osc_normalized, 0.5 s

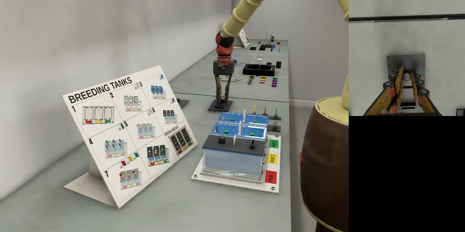R 535 -459 30, -1 1 -100, -100 1 1, 17. Base. Camera 315 1013 479, 28 -90 -34, -95 -30 -1

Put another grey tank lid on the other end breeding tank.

[-0.052, 0.224, 0.099, -0.005, -0.015, 0.145, 0.86, 0.000, 0.000, 0.000]
